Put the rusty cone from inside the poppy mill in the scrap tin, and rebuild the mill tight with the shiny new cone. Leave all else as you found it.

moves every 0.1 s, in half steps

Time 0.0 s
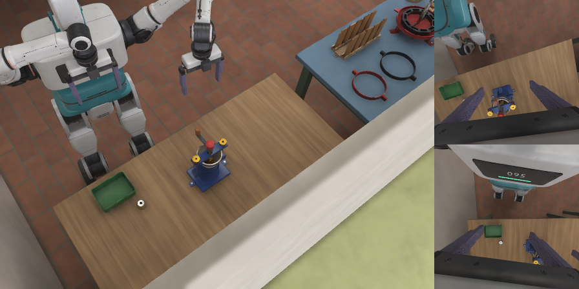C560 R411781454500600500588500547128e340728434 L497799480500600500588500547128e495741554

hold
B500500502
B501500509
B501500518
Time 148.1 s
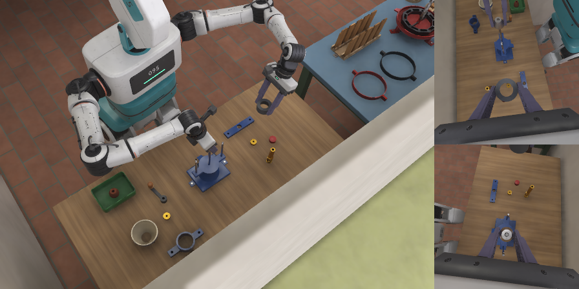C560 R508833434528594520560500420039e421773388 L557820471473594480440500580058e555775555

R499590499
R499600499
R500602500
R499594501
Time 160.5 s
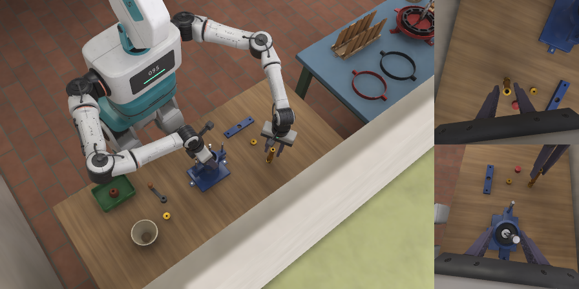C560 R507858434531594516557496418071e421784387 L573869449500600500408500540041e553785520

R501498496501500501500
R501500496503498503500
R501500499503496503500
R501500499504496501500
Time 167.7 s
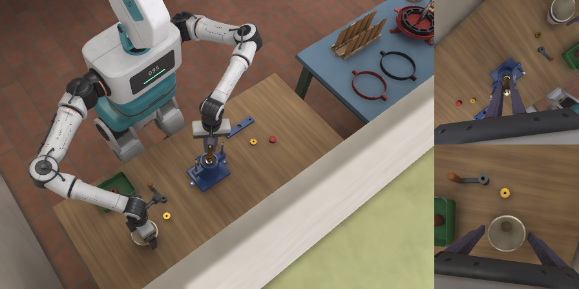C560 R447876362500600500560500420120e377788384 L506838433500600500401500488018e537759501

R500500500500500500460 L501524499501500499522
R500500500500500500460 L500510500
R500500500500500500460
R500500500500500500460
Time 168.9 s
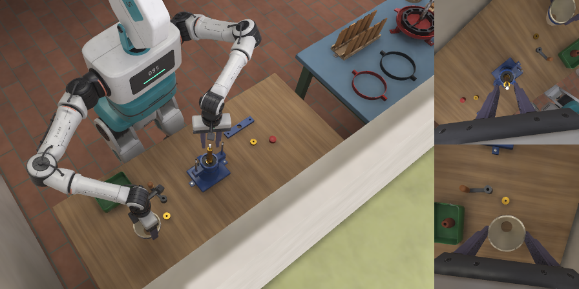C560 R451862368500600500560500420097e378784384 L507827434500600500401500489040e536755502

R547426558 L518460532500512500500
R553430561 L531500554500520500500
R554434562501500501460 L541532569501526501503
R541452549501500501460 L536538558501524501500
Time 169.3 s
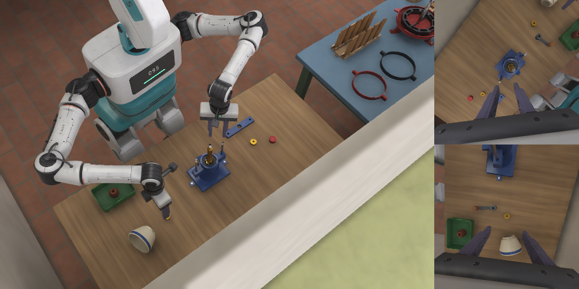C560 R463847381500600500560500420087e386778383 L514828446500600500400500505040e543755513

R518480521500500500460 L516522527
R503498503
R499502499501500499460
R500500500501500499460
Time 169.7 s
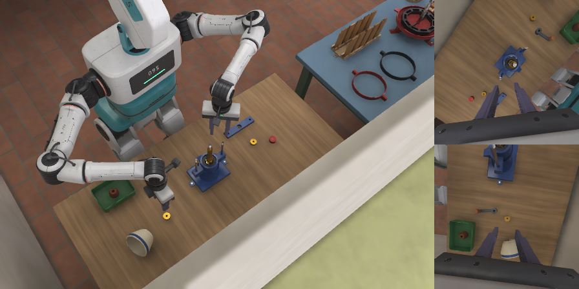C560 R463846382500600500560500420047e388777383 L515830447500600500400500508043e545757517

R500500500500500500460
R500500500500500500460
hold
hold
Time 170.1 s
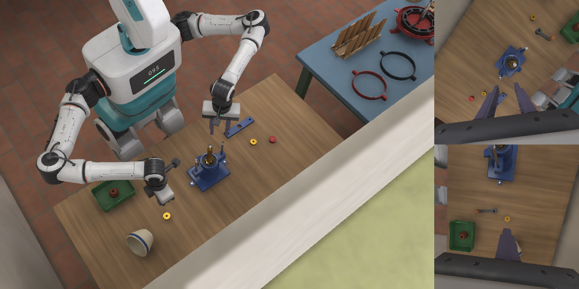C560 R464846382500600500560500420000e388777383 L515830448500600500400500508043e545757516

R490502487503498497540 L506496508500504500500
R480506472506496491540 L513496521500506500500
R470512456511492486540 L521514538500512500500
R463516446517488480540 L531538554500520500503
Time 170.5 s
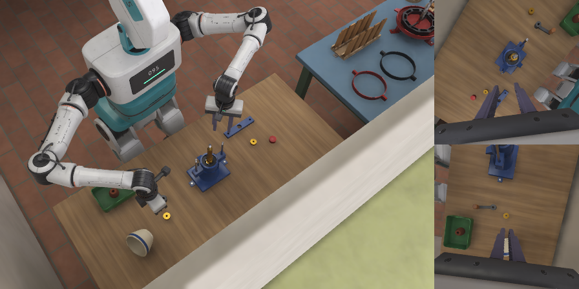C560 R459847375508599507564500423021e381780383 L519832454500600500401500516043e547758521

R462518445520486477540 L537558562500528500500
R463518449521484476540 L538566566500536500500
R464520453524484476540 L541570566500540500500
R469522455524484476540 L540572565501540501505
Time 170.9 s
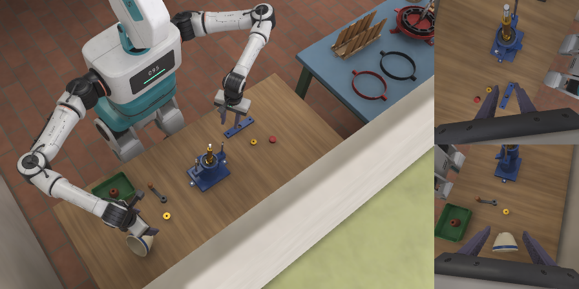C560 R450852364524593526572501431101e370786385 L527846468500600499409500542043e554767536

R466524455523484477538 L537574565501542501500e513538564
R466526455523486480500 L537572565500542500506
R465530453521486482500 L537572562500538500500
R464534453518488484500 L536574558501536499500
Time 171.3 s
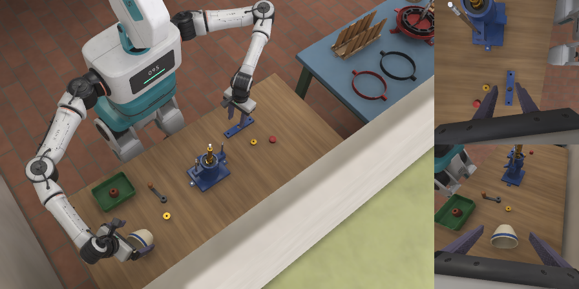C560 R443858354534583545580500440128e375791384 L536863482500600500426500567049e556776551

R473528465513492490500 L531572551501532499500
R483516477507496496500 L526568545500524500500
R490508487501498499500 L517554531500516500500
L509536514500508500500
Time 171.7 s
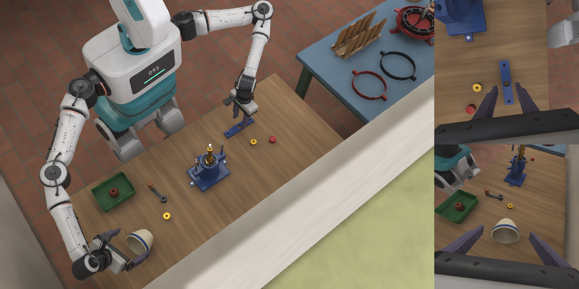C560 R439861350536579550582500442128e384795383 L541876491500600500439500579049e556783560

L501518504500504500500
hold
R500498500500500500500
hold
hold
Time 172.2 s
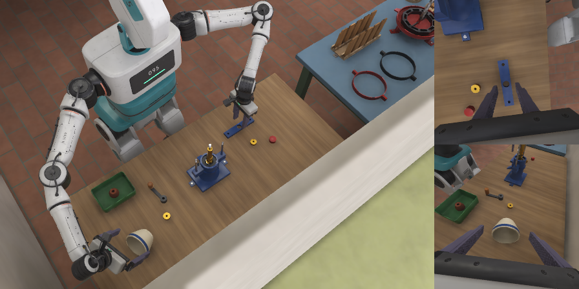C560 R439861350536579550582500442128e384795383 L541877491500600500439500580049e556784560

R503514500
R503530503
R503550506 L501500499
R506560508
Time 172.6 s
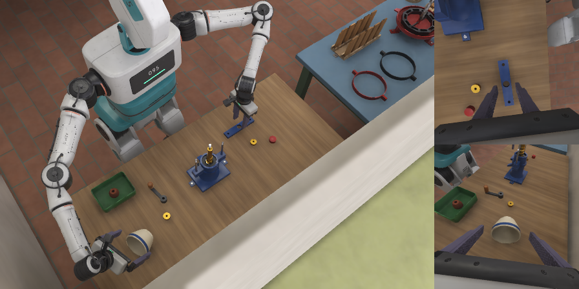C560 R440867350536579550582500442128e385798383 L541877491500600500439500580049e556784560

R509558511
R510546513
R509530511
R504516507
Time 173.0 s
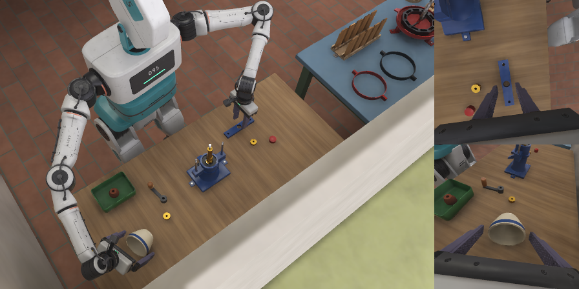C560 R442878353536579550582500442128e386803384 L541877491500600500439500580049e556784560

R503506503
hold
R500500500
R500500500500500500460
R500500500500500500460
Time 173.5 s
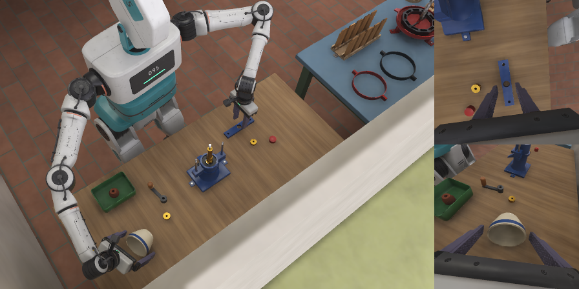C560 R442878353536579550582500442128e386803384 L541877491500600500439500580049e556784560

R500500500500500500460
hold
R500500500500500500460
R500500500500500500460
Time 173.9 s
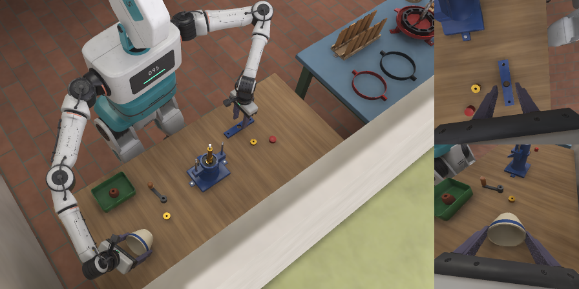C560 R442878353536579550582500442099e386803384 L541877491500600500439500580049e556784560

R500500500500500500490
R500494500499500501490
R501488501496500504490
R501484501490500507500
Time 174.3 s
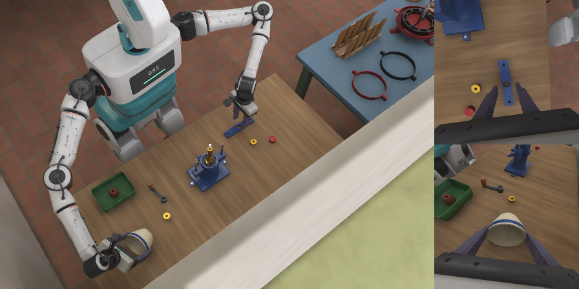C560 R442877353534581548582500442099e384802384 L541877491500600500439500580049e556784560

R501482501483500511500e467464499
R501480501479500516500
R501480504476500518500
R503484506473500518500
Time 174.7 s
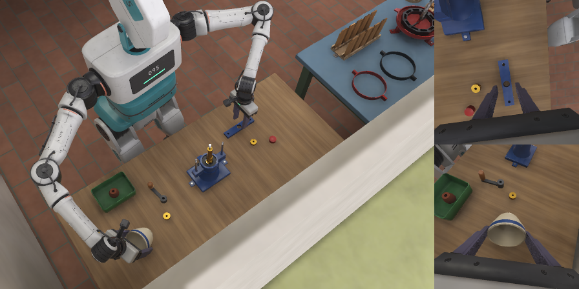C560 R442873354523592532582500442099e377794384 L541877491500600500439500579049e556784560

R504486507472500520500
R506486508472500520500
R507490507472500520500
R506494508472500520500
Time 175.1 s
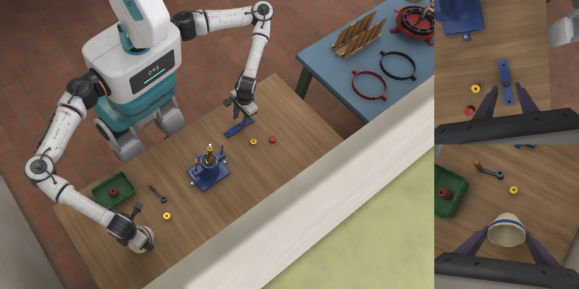C560 R444871355508599510581500442099e374789384 L541877491500600500439500579049e556784560

R507496510470500521500
R509498511470500521500
R509500511470500521500
R507504510472500523500
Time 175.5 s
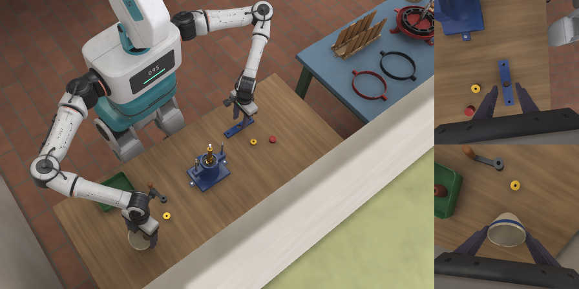C560 R445871358491599487581500442099e379787383 L541877491500600500439500580049e556784560

R507504510473500521500e549490493
R507508513473500518500e551492494
R506510511475500517500 Le500494500
R506510508479500516500
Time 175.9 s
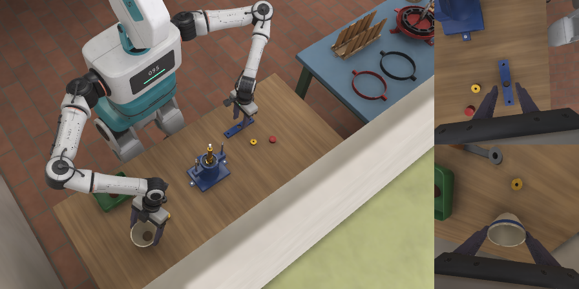C560 R447873360477592467582500442099e390786382 L541877491500600500439500579049e556783560

R506510508483500514500
R504510507487500510500
R501510504492500506500
R501510501496500501500
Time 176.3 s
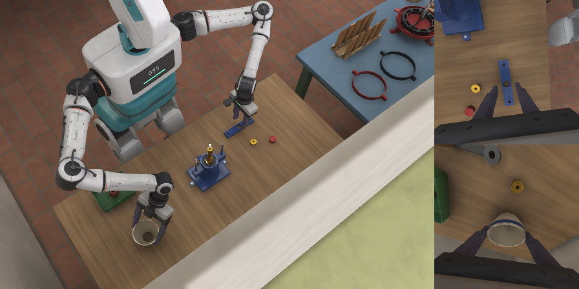C560 R448875361471587459582500442099e398787382 L541877491500600500439500580049e556783560

R500508500499500501500
R500506500
R500504500
hold
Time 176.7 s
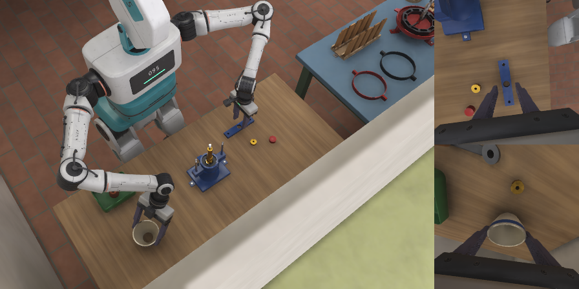C560 R448877361471586459581500442099e399788382 L541877491500600500439500580049e556783560

hold
hold
R501502501500500500521
hold
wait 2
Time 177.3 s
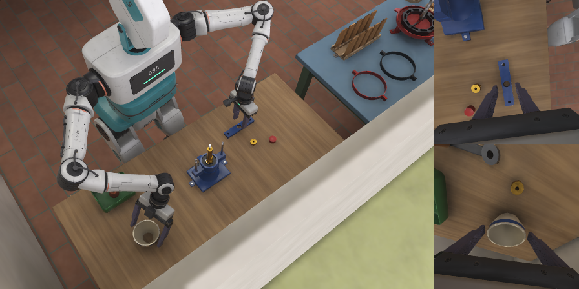C560 R448877361471586459581500442120e399788382 L541877491500600500439500580049e556783560

hold
hold
R497498500504504496500
R499498501513510490500
R501498501518514484500
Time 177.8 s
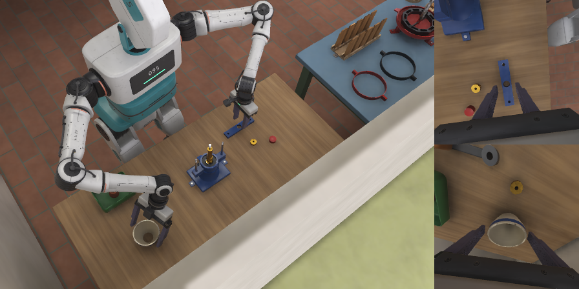C560 R448877361473589464579500439120e397788382 L541877491500600500439500580049e556783560

R499500501521516482500
R500500503521516482500
R503500503521516482500
R503500503520516480500
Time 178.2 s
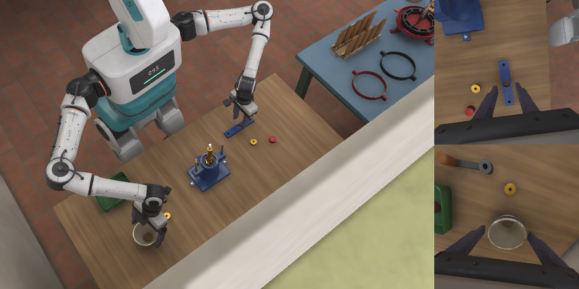C560 R448877362482597482571500430120e389788382 L541877491500600500439500580049e556783560

R503498503520516480500
R501498501518516479500
R503498500518516479500
R503498500513512484500
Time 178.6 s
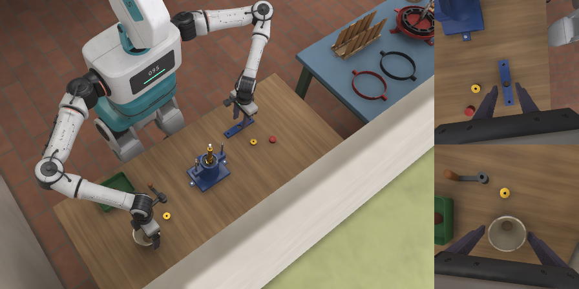C560 R448876362497600498562500421120e381790383 L541877491500600500439500580049e556783560

R500498500
hold
R500498500500500500500
R500500500
hold
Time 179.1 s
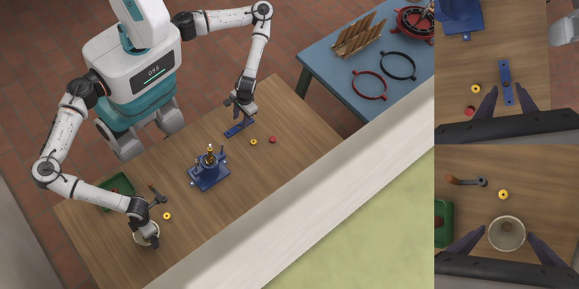C560 R448876362500600500560500420120e379790383 L541877491500600500439500579049e556783560

hold
R500500500500500500460
R500500500500500500460
R500500500500500500460
hold
R500500500500500500460
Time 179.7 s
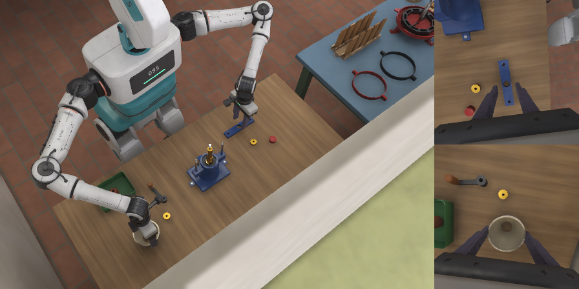C560 R448876362500600500560500420097e379790383 L541877491500600500439500580049e556783560

R500500500500500500460
R500500500500500500490
R500500500500500500490
R500490500500500500490 L500506500
R500474500 L500520500
R510452510 L500534500
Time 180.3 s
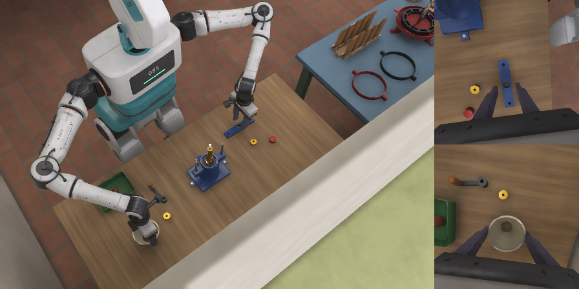C560 R449872362500600500560500420097e378789383 L541880491500600500439500580049e556784559

R521434527 L500542500
R534424542e513468499 L501538501
R544424552 L500528503
R548428559 L500516500
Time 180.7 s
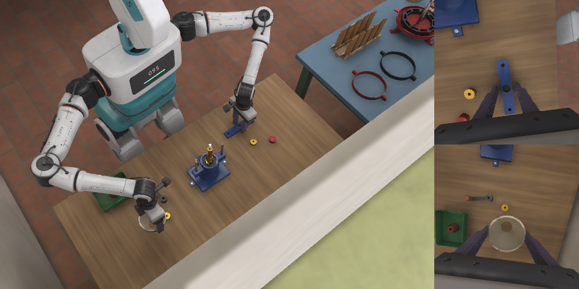C560 R457856372500600500560500420097e382783383 L541888491500600500439500579049e556787557

R551432562
R553434563
R553434566
R553434563
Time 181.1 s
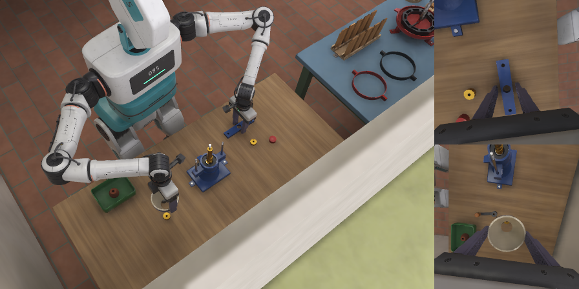C560 R468841387500600500560500420097e392777383 L541888491500600500439500580049e556787557

R553434563e555464507
R554434565e557458511
R553434563
R553434563
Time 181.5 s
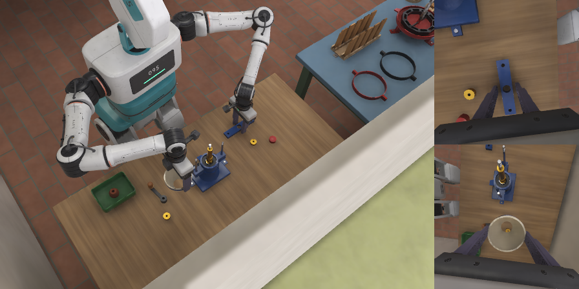C560 R480827401499600500560500420097e405769385 L541888491500600500439500580049e556787557

R553436563
R554436565
R554434565
R554436565
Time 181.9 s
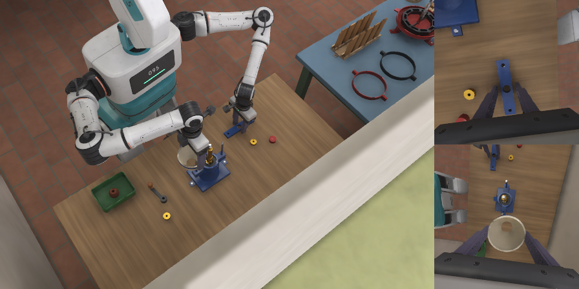C560 R492812415499600500560501420097e420761392 L541888491500600500439500580049e556787556

R553438566
R553446566e557462551
R554462565
R545492554
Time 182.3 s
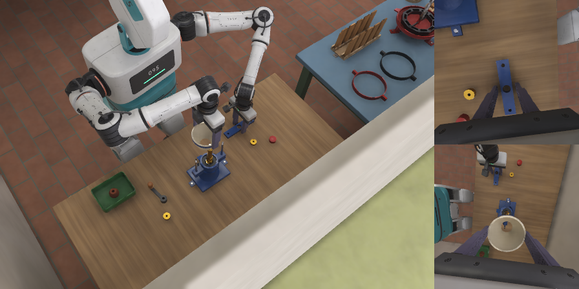C560 R504802430499600500560500420097e434753403 L541888491500600500439500580049e556787557

R530532535
R514568517
R506590506
R501602501
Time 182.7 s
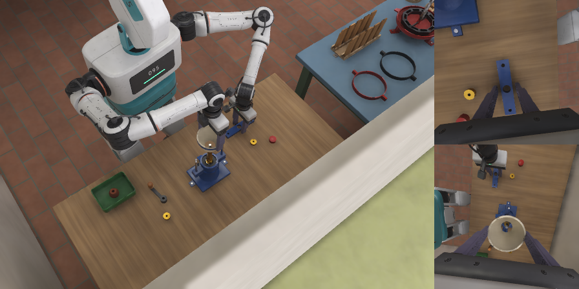C560 R507818433500600500560500420097e439758403 L541888491500600500439500580049e556787557

R500604500
R499598499
R499590499
R500570500
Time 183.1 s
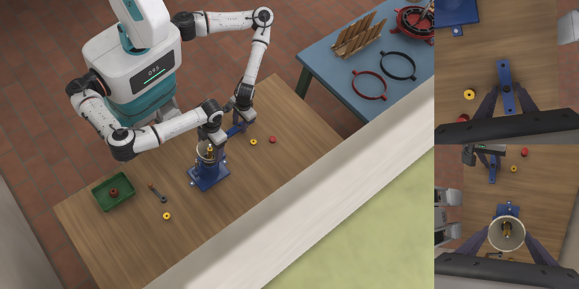C560 R506840433500600500560500420097e440769399 L541888491500600500439500580049e556787557

R501544501
R500522500
hold
hold
R500498500
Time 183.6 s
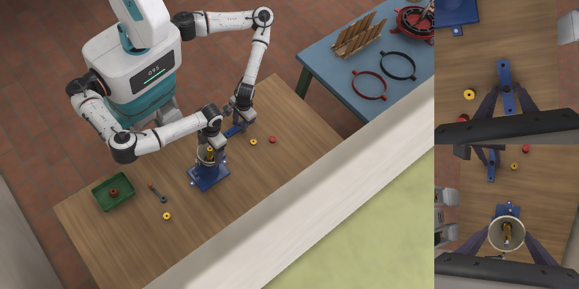C560 R507844433500600500560500420097e440772399 L541888491500600500439500580049e556787557

hold
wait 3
R500502500494500494500
R500504500487500490500e494484500
R500506500
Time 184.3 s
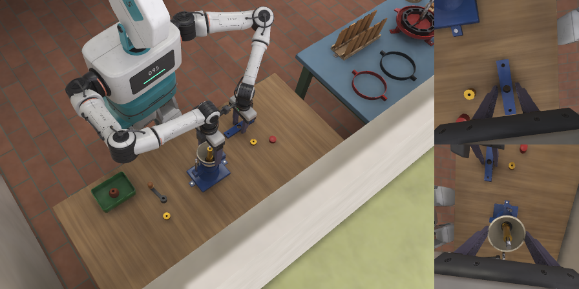C560 R506845433504600494560493420097e439771399 L541888491500600500439500580049e556787557

R500508503
R499508504
R496502504
R494500506
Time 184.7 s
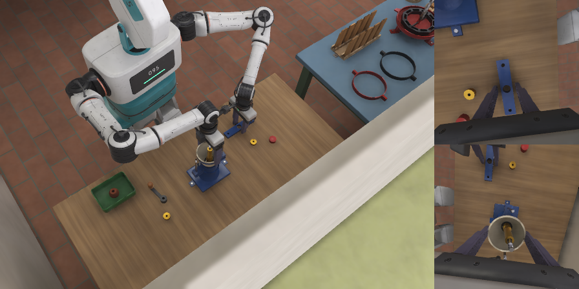C560 R506846434504600495560493420097e440771399 L541888491500600500439500580049e556787557

R494500506
R497502503504500501500
R500502500507500504500
R503504497509500506500
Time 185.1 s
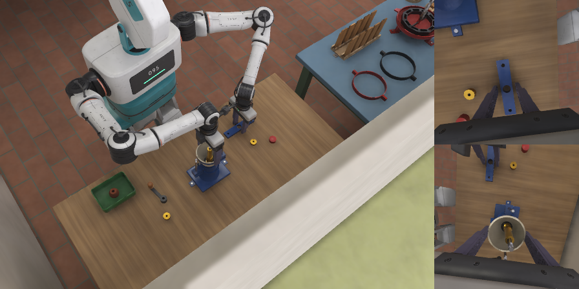C560 R506847434503600497560496420097e439772398 L541888491500600500439500580049e556787557

R504504496507498507500
R504504496
R503502497
hold
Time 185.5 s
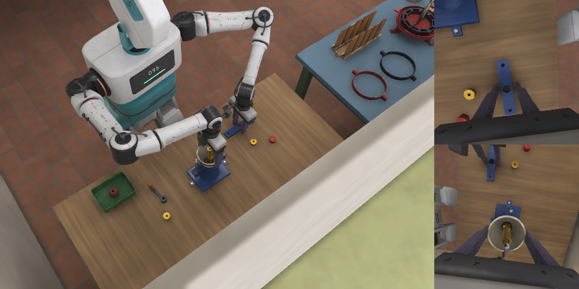C560 R506848433500600500561500420097e440773399 L541888491500600500439500580049e556787557

hold
R501502499
R501504499500502500523 L500500500501500499460
L500500500501500499460
L500500500500500500460
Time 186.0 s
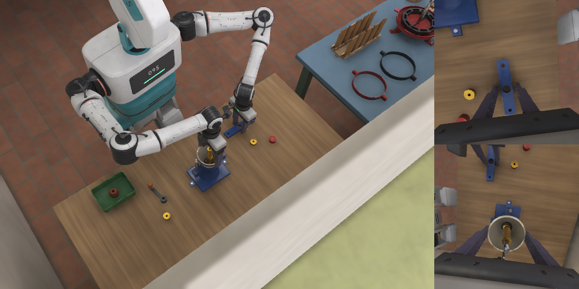C560 R507848433500600500560500420097e440774399 L541888491500600500439500580049e556787556

hold
hold
L500500500500500500469
R500498500 L500498500
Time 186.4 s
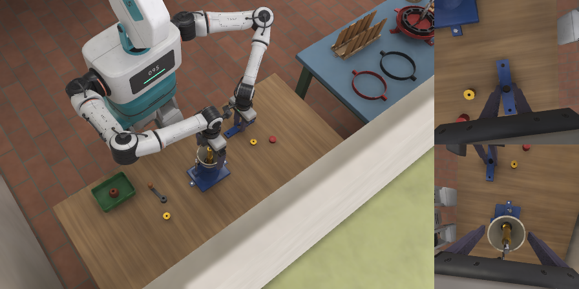C560 R507848433500600500560500420120e440774399 L541888491500600500439500580032e556787556

R500484500 L500482500
R497468500500498500497 L499462499
R494450494500494500500 L493436490
R489446486500492500500 L489414480
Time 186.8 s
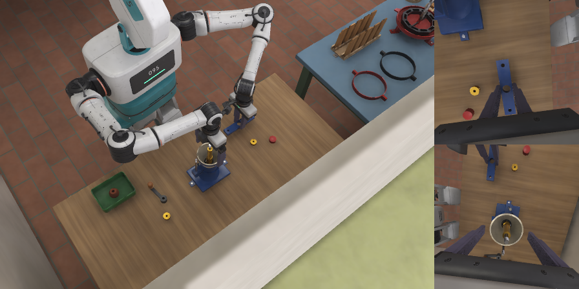C560 R506842433500600500562500421120e439771399 L540880490500600500439500579032e556785558

R472466466500486500500 L482404468e500458486
R456494448500478500482 L476406456e500454463
R446520435500470500500 L470408448e500456455
R443540432500464500487 L469412446e497458449
